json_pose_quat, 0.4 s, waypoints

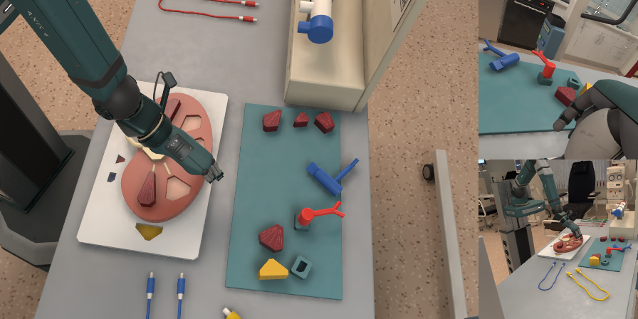R 606 41 935, 15 25 -96, 95 -30 7, 25, tips 15 19 124, 15 74 125, 6 43 74. Camera 779 -253 1664, -15 42 -90, 90 44 5
{"arm": {"position": [0.606, 0.041, 0.935], "rotation": [0.056, -0.796, -0.587, -0.137], "gripper": 0.025, "thumb": [0.015, 0.019, 0.124], "index": [0.015, 0.074, 0.125], "middle": [0.006, 0.043, 0.074]}}

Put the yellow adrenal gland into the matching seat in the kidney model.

{"arm": {"position": [0.725, -0.046, 0.945], "rotation": [0.092, -0.870, -0.413, -0.254], "index": [0.015, 0.075, 0.125]}}
